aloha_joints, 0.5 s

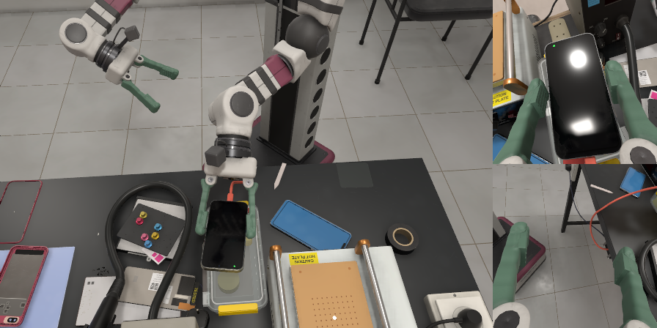R joints 35 6 34 -119 97 -120, 410 -20 129, -38 77 -52, 90 44 -1, 100. L joints 21 3 63 -46 -46 -114, 586 338 147, 68 49 -54, 60 -80 3, 69. Torso joints 840. Camera 813 581 755, -46 -40 -79, -65 76 0
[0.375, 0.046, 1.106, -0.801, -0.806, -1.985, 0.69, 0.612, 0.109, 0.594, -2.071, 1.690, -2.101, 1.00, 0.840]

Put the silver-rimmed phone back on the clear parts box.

[0.521, 0.084, 0.797, -0.752, -0.855, -1.838, 0.60, 0.607, 0.110, 0.604, -2.070, 1.693, -2.099, 1.00, 0.840]
